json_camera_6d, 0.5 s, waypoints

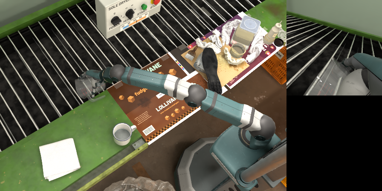R -282 -41 1529, -43 67 60, -60 -71 36, 96, tips 15 -11 123, 21 107 123, 4 98 126. Camera 1389, 8 -46 -89
{"arm": {"position": [-0.282, -0.041, 1.529], "rotation": [-0.667, 0.210, -0.714, -0.605, -0.712, 0.356], "gripper": 0.096, "thumb": [0.015, -0.011, 0.123], "index": [0.021, 0.107, 0.123], "middle": [0.004, 0.098, 0.126]}}

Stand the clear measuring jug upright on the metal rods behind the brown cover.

{"arm": {"position": [-0.278, -0.070, 1.505], "rotation": [-0.616, 0.047, -0.786, -0.508, -0.787, 0.351], "gripper": 0.083, "thumb": [0.015, 0.008, 0.127], "index": [0.020, 0.092, 0.127], "middle": [0.004, 0.091, 0.126]}}
